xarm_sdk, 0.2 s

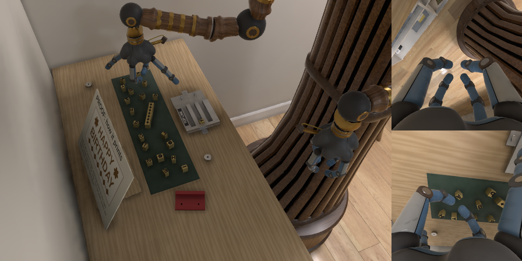R 571 -409 868, 0 1 -100, 67 74 0, 17, tips 0 -19 163, 146 0 157, 0 18 163, -146 0 157. L 177 240 874, 0 0 -100, -1 -100 0, 34, tips 0 27 179, 27 0 179, 0 -27 178, -27 0 179. Base. Camera 826 639 1844, -27 -57 -78, -91 42 0
right.set_servo_cartesian([571.4, -409.2, 867.6, 180.0, -0.4, 137.7])
right.set_gripper_position(74)
right.move_thumb(0.0, -18.7, 163.1)
right.move_index(146.3, 0.0, 157.2)
right.move_middle(0.2, 18.0, 162.7)
right.move_ring(-145.7, 0.0, 157.2)
left.set_servo_cartesian([177.1, 239.7, 874.1, 179.9, -0.1, -0.5])
left.set_gripper_position(147)
left.move_thumb(0.0, 26.9, 178.8)
left.move_index(26.5, 0.0, 178.6)
left.move_middle(0.0, -26.6, 178.5)
left.move_ring(-27.1, 0.1, 179.3)
base.move(0.0, 0.0, 0.0)

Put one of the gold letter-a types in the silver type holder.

right.set_servo_cartesian([571.4, -409.1, 868.2, 180.0, -0.3, 137.6])
right.set_gripper_position(76)
right.move_thumb(0.0, -18.2, 162.9)
right.move_index(146.7, 0.0, 157.5)
right.move_middle(0.2, 18.1, 162.6)
left.set_servo_cartesian([176.8, 240.0, 874.0, 179.8, -0.1, -0.5])
left.set_gripper_position(150)
left.move_thumb(0.0, 27.1, 178.6)
left.move_index(26.7, 0.0, 178.6)
left.move_middle(0.0, -27.3, 178.8)
left.move_ring(-27.4, 0.0, 178.8)
base.move(0.1, 0.1, 0.0)
